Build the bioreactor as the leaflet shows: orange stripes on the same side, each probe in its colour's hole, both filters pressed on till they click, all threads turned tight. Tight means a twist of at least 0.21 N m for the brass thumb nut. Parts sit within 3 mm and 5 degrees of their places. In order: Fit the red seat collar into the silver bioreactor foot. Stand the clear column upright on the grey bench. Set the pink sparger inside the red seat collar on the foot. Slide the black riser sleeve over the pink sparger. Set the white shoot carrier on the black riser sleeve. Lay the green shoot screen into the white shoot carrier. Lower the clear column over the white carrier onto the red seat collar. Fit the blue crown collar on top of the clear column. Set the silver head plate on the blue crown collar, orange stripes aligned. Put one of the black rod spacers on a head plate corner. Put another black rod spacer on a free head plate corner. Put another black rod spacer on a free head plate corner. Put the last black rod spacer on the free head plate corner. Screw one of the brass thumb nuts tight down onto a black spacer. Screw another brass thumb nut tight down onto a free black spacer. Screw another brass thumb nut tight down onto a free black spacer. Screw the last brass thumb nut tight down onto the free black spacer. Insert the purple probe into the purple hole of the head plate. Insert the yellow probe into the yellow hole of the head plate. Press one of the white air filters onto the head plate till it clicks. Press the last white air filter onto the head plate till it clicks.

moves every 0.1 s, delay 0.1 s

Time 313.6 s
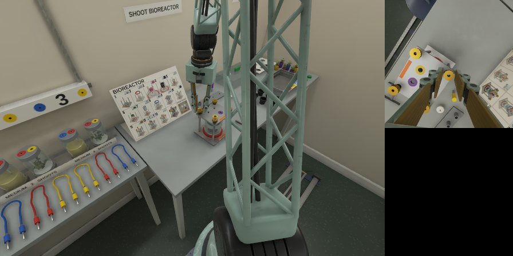C544 R507637432500600500403500524033e518461358

R500500500500460500500
R500500500500460500500
R500500500500460500500
R500500500500460500500
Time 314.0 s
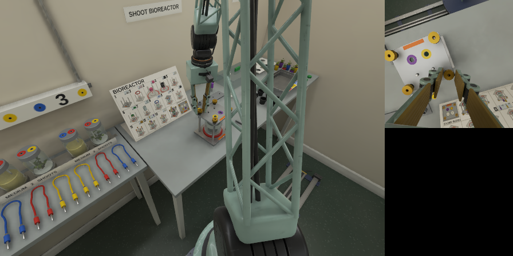C544 R507637432500600500407500464033e518461358

R500500500500460500500
R500500500500460500500
R500500500500470500500
R500500500500486500500
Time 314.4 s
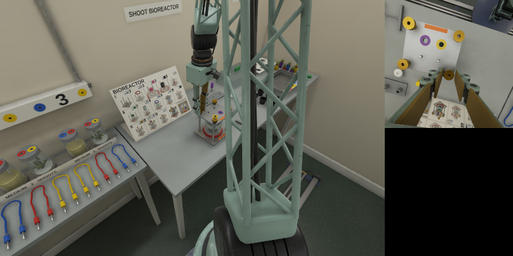C544 R507637432500600500444500417033e518461358

hold
R500500500500500500500
R500500500500500500488
hold
